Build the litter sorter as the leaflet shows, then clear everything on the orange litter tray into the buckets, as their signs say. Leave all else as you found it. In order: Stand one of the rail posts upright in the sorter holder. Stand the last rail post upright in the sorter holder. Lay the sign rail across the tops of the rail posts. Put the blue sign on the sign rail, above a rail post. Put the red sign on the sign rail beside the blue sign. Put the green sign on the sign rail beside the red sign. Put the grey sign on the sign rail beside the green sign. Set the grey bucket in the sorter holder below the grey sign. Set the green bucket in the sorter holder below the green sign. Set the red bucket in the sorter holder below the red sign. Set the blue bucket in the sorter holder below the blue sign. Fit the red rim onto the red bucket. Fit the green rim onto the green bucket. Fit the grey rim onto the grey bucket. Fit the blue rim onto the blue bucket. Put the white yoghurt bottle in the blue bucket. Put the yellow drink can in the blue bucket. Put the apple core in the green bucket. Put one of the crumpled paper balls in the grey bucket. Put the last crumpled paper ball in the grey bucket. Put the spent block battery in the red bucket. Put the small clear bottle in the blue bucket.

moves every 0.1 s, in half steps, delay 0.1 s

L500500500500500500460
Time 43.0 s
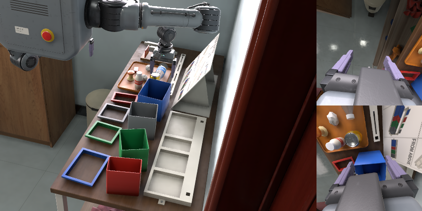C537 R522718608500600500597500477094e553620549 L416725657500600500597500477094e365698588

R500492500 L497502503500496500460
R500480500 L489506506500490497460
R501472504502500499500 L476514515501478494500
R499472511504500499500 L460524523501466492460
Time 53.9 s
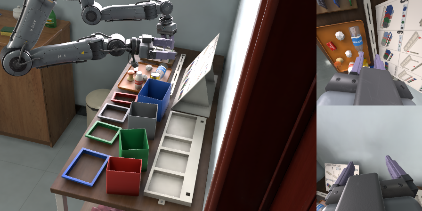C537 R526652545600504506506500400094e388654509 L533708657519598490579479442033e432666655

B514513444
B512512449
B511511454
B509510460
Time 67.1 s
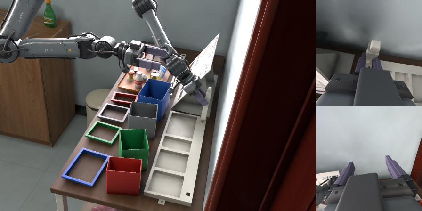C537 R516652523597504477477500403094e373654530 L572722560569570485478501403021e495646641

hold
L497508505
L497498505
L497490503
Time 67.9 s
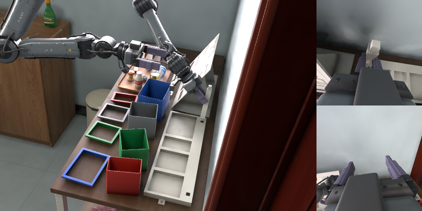C537 R516652523597504477477500403094e373654530 L572720560569571484477500403021e496646644

L500500500
hold
hold
L499502498499500498500
L499506498
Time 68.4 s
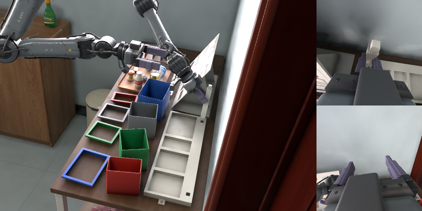C537 R516652524597504477477500403094e373654530 L572719560569571484477500403021e497646644

L497508500499500498500
L500508500
L501512502
L500514500
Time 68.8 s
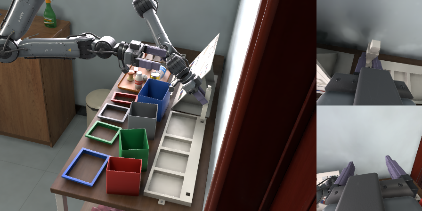C537 R516652524597504477477500403094e373654530 L572721560569570483477499403021e496646643

L500516500
L498514501
L500508500
hold
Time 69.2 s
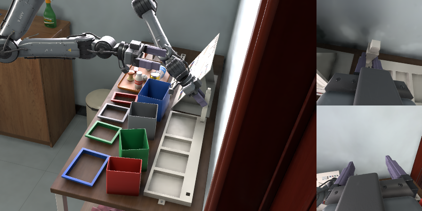C537 R516652523597504477477500403094e373654530 L572724560569570483477499403021e495646641

L500500500
hold
hold
L500506500
L500510500
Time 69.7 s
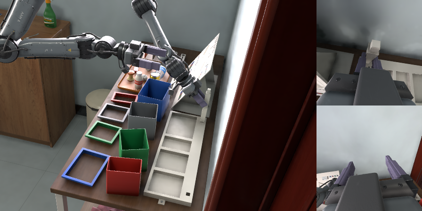C537 R516652524597504477477500403094e373654530 L572724560569570483477499403021e495646641

L500512500
L498512501
hold
hold
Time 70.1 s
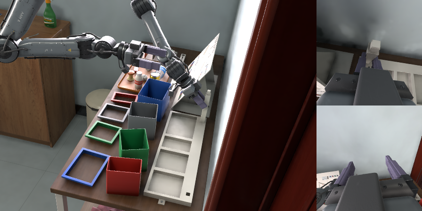C537 R516652524597504477477500403094e373654530 L572726560570570483477499403021e494646639

hold
L498506501501500502523
hold
hold
hold
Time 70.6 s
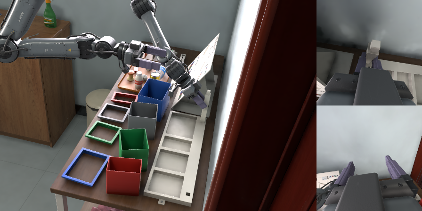C537 R516652524597504477477500403094e373654530 L572726560570570483477500403021e494646639

hold
hold
hold
hold
